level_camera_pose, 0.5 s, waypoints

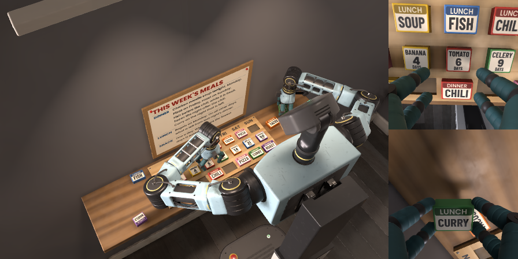R 390 1388 1095, 0 100 1, -1 1 -100, 44, tips 19 -30 130, 19 31 131, -19 30 131, -19 -30 131. L 30 1383 804, 1 100 0, 86 -1 51, 57, tips 19 36 131, 19 -37 131, -19 -36 131, -19 36 131. Base. Camera 1461, -2 82 58, 100 3 0
R598847524500600501499501400044t500500500i500500500m500500500r500500500 L507846451501600500586499551057t500500500i500500500m500500500r500500500 B500500500

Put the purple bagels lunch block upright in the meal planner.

R598847508501600499581499441030t500515496i500475493m500475492r500524493 L474846425500600499587500549057r500501500
